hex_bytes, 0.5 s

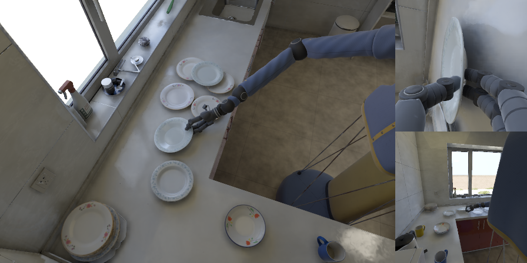R -76 1199 737, -84 49 -25, 47 87 14, 0, tips 0 -9 175, 15 12 177, -15 10 177. Base. Camera 1253, -2 86 51, 100 2 0

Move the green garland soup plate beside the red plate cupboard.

8099118724BF80A7F9FFF8008008008008008008007EE7FA800800800
